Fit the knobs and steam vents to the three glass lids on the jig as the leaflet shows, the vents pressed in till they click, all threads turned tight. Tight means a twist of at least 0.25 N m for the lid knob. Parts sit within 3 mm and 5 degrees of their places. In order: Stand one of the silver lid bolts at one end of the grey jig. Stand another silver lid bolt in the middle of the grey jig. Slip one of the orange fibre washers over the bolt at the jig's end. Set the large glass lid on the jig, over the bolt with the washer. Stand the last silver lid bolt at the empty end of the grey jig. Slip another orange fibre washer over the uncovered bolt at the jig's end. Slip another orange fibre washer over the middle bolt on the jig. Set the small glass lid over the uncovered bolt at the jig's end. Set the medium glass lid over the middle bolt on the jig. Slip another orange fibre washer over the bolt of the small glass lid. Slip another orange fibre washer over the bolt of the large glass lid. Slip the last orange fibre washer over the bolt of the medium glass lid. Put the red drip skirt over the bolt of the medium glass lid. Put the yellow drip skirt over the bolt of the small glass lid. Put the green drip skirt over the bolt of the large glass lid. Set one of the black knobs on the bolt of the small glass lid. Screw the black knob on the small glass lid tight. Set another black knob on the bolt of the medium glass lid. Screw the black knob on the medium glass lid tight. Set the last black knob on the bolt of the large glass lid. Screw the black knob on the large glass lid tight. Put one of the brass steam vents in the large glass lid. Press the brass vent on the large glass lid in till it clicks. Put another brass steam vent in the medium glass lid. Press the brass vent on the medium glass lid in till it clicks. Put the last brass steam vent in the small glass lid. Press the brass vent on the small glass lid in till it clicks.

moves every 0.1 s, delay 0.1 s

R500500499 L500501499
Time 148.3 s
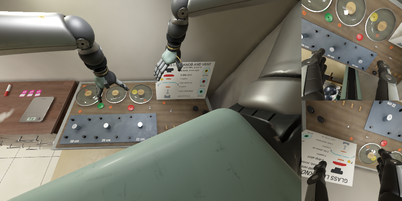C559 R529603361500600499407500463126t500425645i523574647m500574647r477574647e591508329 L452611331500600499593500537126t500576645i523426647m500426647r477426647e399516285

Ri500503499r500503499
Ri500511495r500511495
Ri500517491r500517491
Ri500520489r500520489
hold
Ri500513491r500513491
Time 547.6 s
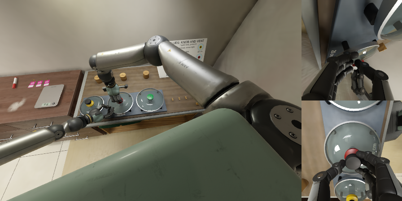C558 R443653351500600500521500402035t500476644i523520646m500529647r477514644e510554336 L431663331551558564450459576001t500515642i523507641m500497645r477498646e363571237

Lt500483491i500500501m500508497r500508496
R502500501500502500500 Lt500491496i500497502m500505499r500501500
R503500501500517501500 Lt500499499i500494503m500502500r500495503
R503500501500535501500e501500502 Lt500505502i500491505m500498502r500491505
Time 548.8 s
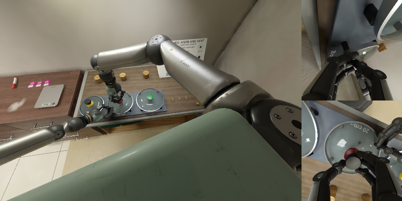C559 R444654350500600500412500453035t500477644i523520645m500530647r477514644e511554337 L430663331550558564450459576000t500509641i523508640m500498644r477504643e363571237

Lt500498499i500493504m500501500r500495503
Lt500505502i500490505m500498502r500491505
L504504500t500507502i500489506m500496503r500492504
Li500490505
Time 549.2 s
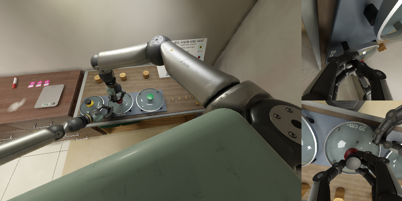C559 R444653351500600500408500461036t500477644i523519645m500530647r477514645e511555337 L430663332550558564450459576000t500511641i523508641m500497644r477503643e363571237

Lr500497501
L504503500t500493497i500494503m500501500r500503498
Lt500483492i500498501m500506498r500508496
Lt500477489i500501500m500509496r500511495
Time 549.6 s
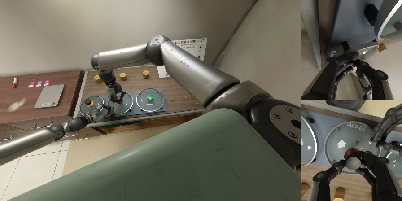C558 R444653351500600500408500461036t500477644i523519645m500530647r477514645e511555337 L430663331550558564450459576000t500515643i523508641m500498645r477499645e363571237

L503503501t500482491i500500501m500507497r500507496
Lt500491496i500497503m500504499r500501500
Lt500498499i500494504m500501500r500495503
Lt500505502i500490505m500498502r500491505
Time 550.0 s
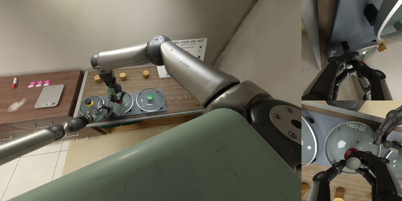C558 R444653351500600500408500461036t500477644i523519645m500530647r477514645e511555337 L430663332550557564450459576000t500509641i523508641m500497644r477507641e363571237

R501500500501498500500 Lt500507502i500489505m500496502r500491504
R501500500501494500500 Lr500494502
R501500500500495500500 L504502500
L504500500t500493497i500494503m500501500r500503498
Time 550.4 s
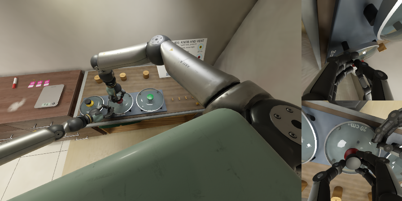C558 R444653351500600501410500456036t500477644i523519645m500530647r477514644e511555337 L430663332550558564450459576000t500515643i523507641m500497644r477498646e363571237

R501500500500497500500t500516494i500495499m500481495r500499500 L504497500t500483492i500499501m500507498r500508496
R501500500501493500500t500517494 L503494500t500477488i500503499m500511495r500511494
R501500500501494500500t500519493i500493498m500479494r500498499 L500492498t500484492i500503499m500510496r500508496
Rt500516494i500493498m500483496 L498490495t500493497i500499501m500507497r500501500
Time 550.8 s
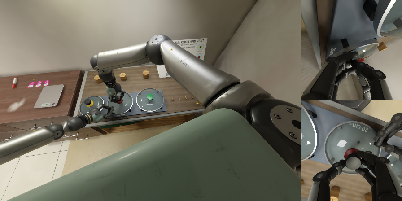C559 R444653350500600501413500450036t500477644i523520646m500530647r477514645e511554337 L431661331551558564450459576000t500506639i523507641m500495646r477506642e363570236

Rt500506498i500497499m500493499r500499500 L497490492t500501501i500495503m500505499r500495503
R502500500500500500500t500499500i500501500m500501500r500501500 L495491491t500507503i500491504m500501500r500491505
L495491491t500509503i500492504m500500501r500492504
Rt500499500i500501500r500501500 L495491492
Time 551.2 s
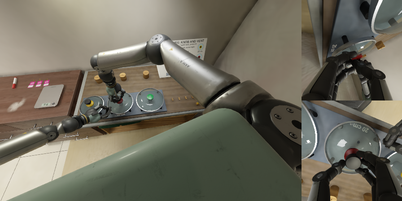C559 R444653350500600500414500449039t500475645i523521646m500531647r477515645e511554337 L429657328551558564450459576000t500509641i523502644m500495647r477502644e361568232

Rt500499500i500501500m500501500r500502500 L497492493t500501500i500499500m500502499r500499500
Rt500497500i500503500m500502500r500504500 L498494494t500489495i500505497m500508496r500505497
Rt500493500i500509500m500506500r500511501 L499497496t500479490i500510495m500513494r500510495
Rt500490500i500515500m500509499r500521501 Lt500480490i500510495m500512494r500510495
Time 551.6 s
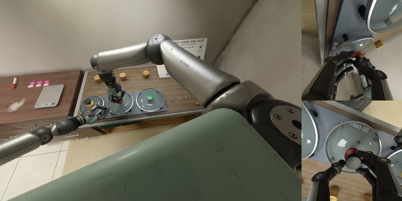C559 R444653351500600500414500449042t500474645i523523646m500533647r477517645e511554337 L427653325551558564450459576000t500510641i523501644m500497646r477501644e360565227

Rt500491500i500515500m500507499r500520501 Lt500488494i500504498m500509496r500504498
R501501499i500507500m500502499r500512501 L501500500t500497498i500497501m500507497r500497501
Rm500499500r500504501 Lt500504502i500493504m500504499r500492504
Rm500497500 Lt500509503i500491505m500501500r500491505
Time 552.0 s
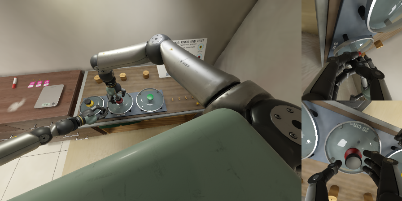C559 R444653350500600501414500449057t500465645i523536646m500540646r477536646e511554337 L427653325551558564450459576000t500506640i523506642m500494647r477506642e360565227

Rm500497500r500499500
Rm500497500 Lr500496502
Ri500499501m500497500 Lt500495498i500502499m500505498r500502499
R502500499 Lt500484493i500508496m500510495r500508496
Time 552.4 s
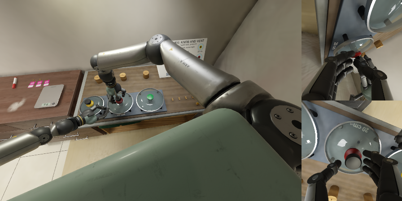C559 R444653350500600501414500449055t500464645i523536646m500537647r477535646e511554337 L427653325551558564450459576001t500513642i523499646m500495647r477498646e360565227

Lt500479489i500511494m500513493r500511494
Lt500484492i500508496m500511495r500508496
Lt500493496i500500499m500508496r500501499
Lt500501500i500494503m500505498r500494503
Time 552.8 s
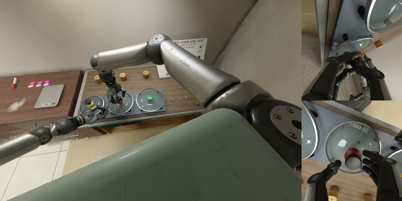C559 R444653350500600501414500449054t500464645i523535647m500535647r477535646e511554337 L427653325551558564450459576000t500505640i523508641m500494647r477508641e360565227

R501498499 Lt500507502i500491504m500502499r500491504
R501492499 Lt500509503i500492504m500501500r500491504
R504486500e502486503
R510481502500498500500e509480505 Lt500501501i500499501m500502500r500499501
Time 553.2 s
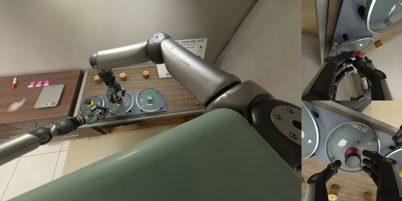C559 R444651350500600501414500449054t500464645i523535647m500535647r477535646e511553337 L427653325551558564450459576000t500511642i523500645m500495647r477500645e360565227

R521481506500496500500e519477511 Lt500489496i500505498m500507497r500505498
R536487510500493500500e532479515 Lt500479490i500510495m500512494r500511495
R547491514500491500500e542483517 Lt500480490i500510495m500512494r500510495
R552493516499490500500e547487516 Lt500488494i500504498m500509496r500504498
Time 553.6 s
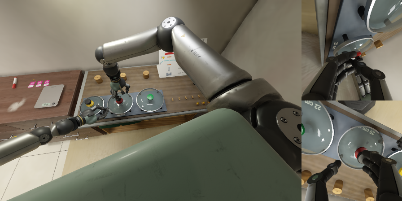C559 R456644354500600501418501442054t500464645i523535647m500535647r477535646e520544342 L427653325551558564450459576000t500507641i523505643m500495647r477505643e360565227

R550492515499490500500e545487512 Lt500497498i500497501m500507497r500497501
R550492515500490500500 Lt500504501i500493504m500504499r500493504
R550493515500490500500 Lt500509503i500491505m500501500r500491505
R550494515500490500500 Li500493503
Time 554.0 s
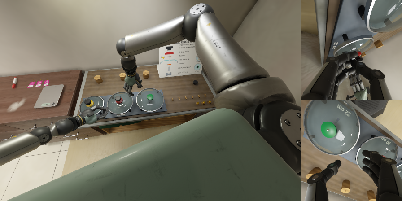C559 R477640360499600501428500431054t500464645i523535647m500535647r477535646e541538347 L427653325551558564450459576000t500508641i523503644m500494647r477503643e360565227

R550496515500489499500
R551498516500489499500 Lt500495498i500502499m500505498r500502499
R551501516500488500500 Lt500484492i500508496m500510495r500508495
R550503515500488500500 Lt500478488i500511494m500513493r500511493
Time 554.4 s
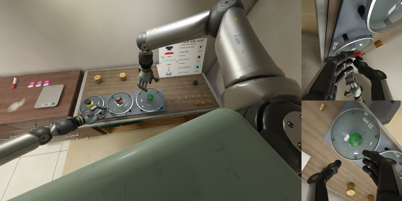C559 R499638367500600500440500420054t500464645i523535647m500535647r477535646e561535348 L426653325551558564450459576000t500511642i523499645m500496647r477500646e360565227

R551504515500488499500 Lt500483492i500508496m500511495r500508496
R550505515500488499500 Lt500493496i500501500m500508496r500501500
R550505516500488500500 Lt500501500i500494503m500506497r500494503
R550505515501488500500 Lt500507502i500491504m500503499r500491504
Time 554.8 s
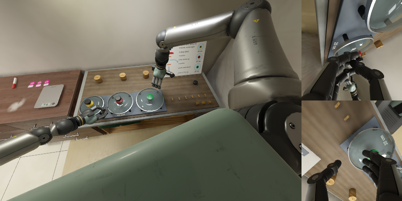C559 R521640374500600500456500410054t500464645i523535647m500535647r477535646e578535344 L426653325551558564450459576000t500505640i523507642m500494647r477507641e360565227

R550506515501487500500 Lt500509503i500491504m500501500r500491504
R549505515500487499500
R550505515500488499500e528509488 Lt500501501i500499501m500502499r500498501
R550506515500488500500 Lt500489496i500505498m500507497r500505498
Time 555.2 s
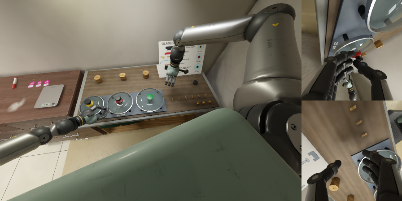C559 R542642381500600500474500403054t500464645i523535647m500535647r477535646e592536339 L426653325551558564450459576000t500513642i523498646m500495647r477498645e359565227

R549508515500488500500 Lt500480490i500511495m500512494r500510495
R546509514501490499500e516509491 Lt500480489i500510494m500512494r500510494
R543511513501493499500e514512492 Lt500488494i500504498m500510496r500505498
R541513512500494500500 Lt500497498i500497501m500507497r500498502
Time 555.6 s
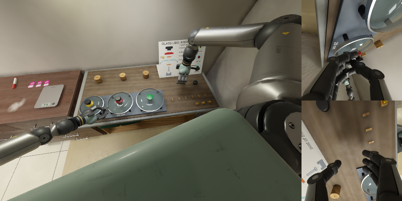C559 R563646387500600500490500401054t500464645i523535647m500535647r477535646e602540334 L426653325551558564450459576000t500505640i523507641m500494647r477507641e359565227

R540514512500494500500 Lt500504501i500493504m500504499r500493504
R539514512501494499500e506510497 Lt500509503i500491505m500501500r500491505
R539514511501495499500e505512497 Li500493503r500493503
R539514511500495500500
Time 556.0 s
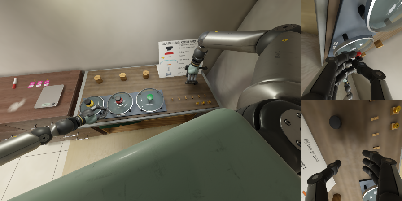C559 R580652393500600500499500400054t500464645i523535647m500535647r477535646e605545332 L426653325551558564450459576000t500510642i523501645m500494647r477501645e360565227

R539514512500494500500 Lt500495498i500502499m500505498r500502499
R538513512501494500500 Lt500484492i500508496m500510495r500508496
R538514510501495499500 Lt500478488i500511494m500513493r500511494
R535515510501495499500 Lt500484492i500508496m500511495r500508496
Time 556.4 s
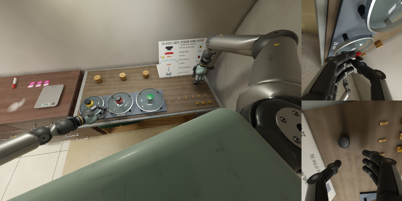C559 R597657398500600500507500400054t500464645i523535647m500535647r477535646e605549332 L426653325551558564450459576000t500508641i523503644m500496646r477503644e359565227

R527515508 Lt500493497i500501500m500508497r500501500
R512513504500498500500 Lt500501500i500495503m500506498r500494503
R503509500 L500501499t500507502i500491504m500503499r500491504
R500505498 Lt500509503i500491504m500501500r500491504
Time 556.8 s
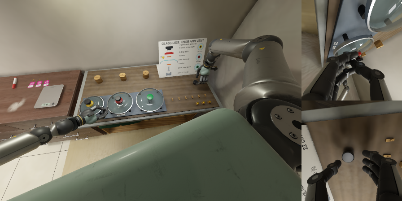C559 R606663401500600500512500401054t500464645i523535647m500535647r477535646e601554334 L426653325551558564450459576000t500506640i523505643m500494647r477505643e359565227

hold
Lt500501501i500498501m500502499r500499501
Lt500489495i500505497m500508496r500505497
Lt500480490i500511495m500513494r500511495
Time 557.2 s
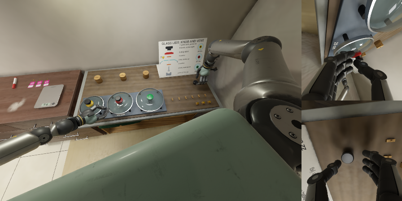C559 R607664400500600500512500401054t500464645i523535647m500535647r477535646e601555335 L426653325551558564450459576000t500513643i523498646m500495647r477498646e359565227

Lt500480489i500511495m500512494r500510494
Lt500488494i500504498m500509496r500504498
Lt500496498i500497501m500507497r500497501
Lt500504501i500492504m500504499r500492504
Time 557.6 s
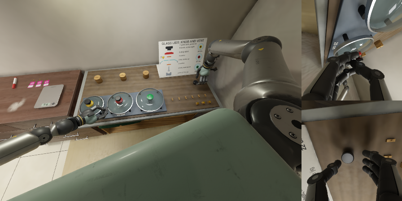C559 R607664400500600500512500401054t500464645i523535647m500535647r477535646e601555335 L426653325551558564450459576000t500505640i523508641m500494647r477508641e359565227

Lt500509503i500491505m500501500r500491505
R499500499
R498500499 Lr500496502
Lt500495498i500502499m500505498r500502499
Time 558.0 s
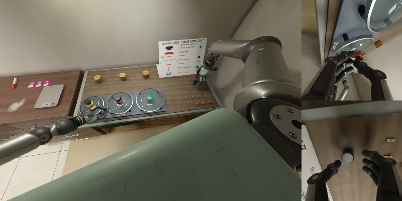C559 R606664400500600500512500401054t500464645i523535647m500535647r477535646e601555335 L426653325551558564450459576000t500512642i523499646m500495647r477499646e359565227

Lt500484492i500508495m500510495r500508495
Lt500478489i500511494m500513494r500511494
Lt500484492i500507496m500510495r500507496
R500503500 Lt500493496i500500501m500508496r500500501
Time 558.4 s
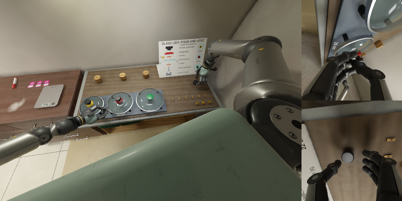C559 R606664400500600500512500401054t500464645i523535647m500535647r477535646e601555335 L426653325551558564450459576000t500506640i523506642m500495647r477506641e359565227

R499507501 Lt500501500i500494503m500505498r500494503
R498511502 Lt500507502i500491504m500502499r500491504
R498513502 Lt500508503m500501500r500492504
R498514503
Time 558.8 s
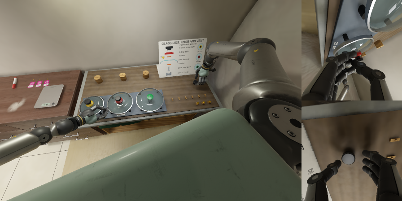C559 R606667402500600500512500401054t500464645i523535647m500535647r477535646e599557336 L426653325551558564450459576000t500509641i523502644m500494647r477501644e359565227

R498514503 Lt500501501i500499501m500502500r500499501
R498512502 Lt500490495i500505498m500507496r500506497
R498508501 Lt500480489i500510495m500512493r500511494
R499505500 Lt500480489i500510495m500512494
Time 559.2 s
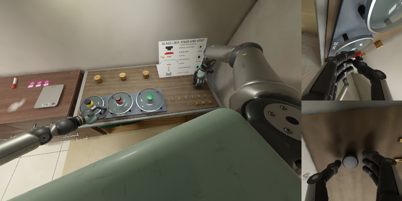C559 R605673403500600500512500401054t500464645i523535647m500535647r477535646e594562338 L426653325551558564450459576000t500510641i523501644m500496646r477501645e359565227

Lt500488494i500504498m500509496r500504498
Lt500497499i500497502m500507498r500497502
Lt500504502i500492504m500504499r500492504
Lt500509503i500490504m500501500r500491504
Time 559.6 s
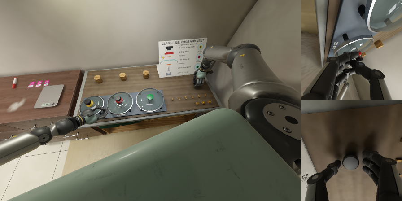C559 R605674403500600500512500401054t500464645i523535647m500535647r477535646e593563338 L426653325551558564450459576000t500506640i523506642m500494647r477506642e359565227

Li500493503r500493503
hold
Lt500495498i500502499m500505498r500502499
Lt500484493i500508496m500510495r500508496
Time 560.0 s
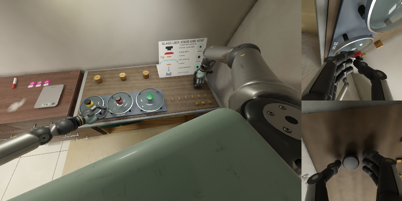C559 R605673403500600500512500401054t500464645i523535647m500535647r477535646e593563338 L426653325551558564450459576001t500513642i523498646m500495647r477498645e359565227

R501500499 Lt500479489i500511494m500513493r500511494
Lt500484491i500508496m500511494r500508496
R501500499 Lt500493496i500501500m500509496r500501500
Lt500501500i500495503m500506498r500494503
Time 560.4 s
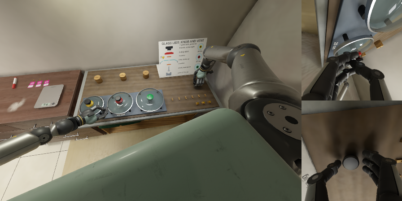C559 R605673403500600500512500401054t500464645i523535647m500535647r477535646e593563338 L426653325551558564450459576000t500504639i523508641m500494647r477508641e359565227

Lt500507503i500491505m500503500r500491505
Lt500509503i500492504m500501500r500491504
hold
Lt500501500i500499500m500502499r500499500
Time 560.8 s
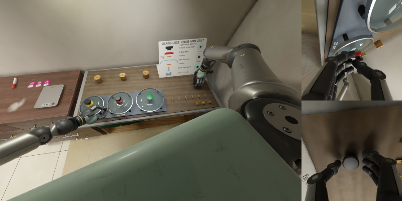C559 R605673403500600500512500401054t500464645i523535647m500535647r477535646e593563338 L426653325551558564450459576000t500511642i523500645m500495647r477499645e359565227

Lt500489496i500505498m500507497r500505498
Lt500480490i500510495m500512494r500511495
Rt500501500i500498500m500499500r500499500 Lt500480490i500510495m500512494r500510495
Rt500505500i500495500m500495500r500495500 Lt500488494i500504498m500509496r500505498
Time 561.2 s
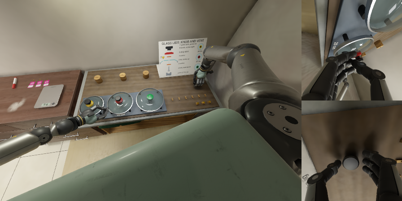C559 R605673403500600500512500401054t500464645i523535647m500535647r477535646e593563338 L426653325551558564450459576000t500507640i523505643m500495646r477504643e359565227

Rt500508500i500491500m500492500r500492500 Lt500497498i500497501m500507497r500497501
Rt500511500i500489500m500489500r500489500 Lt500504502i500492504m500504499r500493504
Rt500511500i500489500m500488500r500488500 Lt500509503i500490505m500501500r500490505
Rt500505499i500497499m500497499r500498499
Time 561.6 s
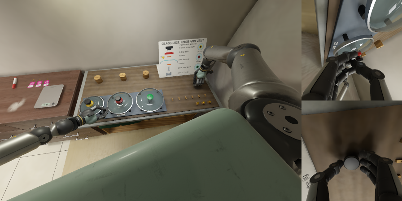C559 R605673403500600500512500401039t500471645i523526647m500528647r477527646e593563338 L426653325551558564450459576000t500507641i523503643m500494647r477503643e359565227

Rt500512497i500495498m500493498r500496499 Li500496502r500496502
Rt500520493i500493497m500488496r500494498 Lt500495498i500503499m500505498r500502499
Rt500521492i500492497m500486496r500492498 Lt500484493i500509496m500511495r500508496
Rt500521492i500491497m500481495r500490497 Lt500479489i500511494m500513493r500511494
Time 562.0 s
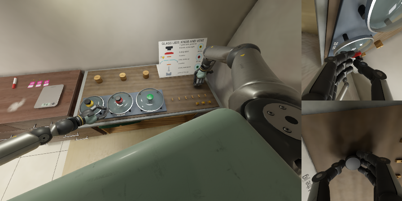C559 R605673403500600500512500401036t500476644i523520645m500530647r477521645e593563338 L426653325551558564450459576000t500511642i523499646m500496646r477499646e359565227

Ri500490498m500477494r500493498 Lt500484491i500508495m500511494r500508495
Lt500493496i500500499m500508496r500501499
Rr500496499 Lt500501500i500494503m500506498r500495503
L501500499t500507503i500491505m500503500r500491505
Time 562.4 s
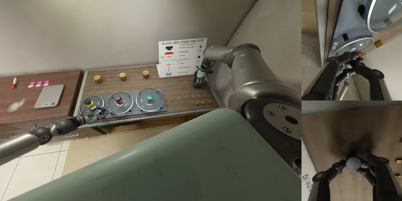C559 R605673403500600500512500401035t500477644i523519646m500530647r477517644e593563338 L426653325551558564450459576000t500505640i523507641m500494647r477507641e359565227

R500496499 L511499501t500509503i500492504m500501500r500491504
R498490498500499500500 L523496504
R487484492500490500500 L535494506t500501500i500499500m500502499r500499500e504504520
R473481484500480500500e524479489 L544493508t500489495i500505497m500507496r500505497e506506527
